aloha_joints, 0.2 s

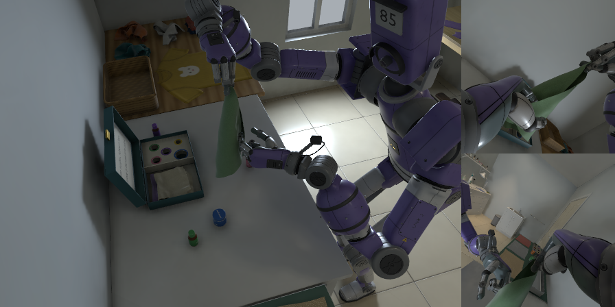R joints 123 15 -23 59 99 -103 -35, 549 -47 472, 1 40 -91, 0 91 40, 0, tips 6 50 121, 19 38 120, 6 46 62, -11 43 56. L joints 60 23 -29 131 30 -48 104, 506 -43 319, 17 -99 0, -99 -17 0, 12, tips 15 -28 124, 15 -66 125, 6 -44 74, -10 -40 66. Torso joints 369. Base. Camera 711 624 971, -15 -68 -72, -96 27 -5
[1.042, 0.396, -0.500, 2.283, 0.516, -0.846, 1.817, 0.12, 0.015, -0.028, 0.124, 0.015, -0.066, 0.125, 0.006, -0.044, 0.074, -0.010, -0.040, 0.066, 2.139, 0.268, -0.402, 1.038, 1.720, -1.797, -0.606, 0.00, 0.006, 0.050, 0.121, 0.019, 0.038, 0.120, 0.006, 0.046, 0.062, -0.011, 0.043, 0.056, 0.369, 0.000, 0.000, 0.000]

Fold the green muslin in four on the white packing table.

[1.042, 0.396, -0.500, 2.283, 0.516, -0.846, 1.816, 0.12, 0.015, -0.028, 0.124, 0.015, -0.066, 0.125, 0.006, -0.044, 0.073, -0.010, -0.040, 0.066, 2.139, 0.268, -0.402, 1.038, 1.720, -1.797, -0.606, 0.00, 0.016, 0.059, 0.120, 0.020, 0.034, 0.119, 0.006, 0.045, 0.063, -0.011, 0.043, 0.056, 0.369, 0.000, 0.000, 0.000]
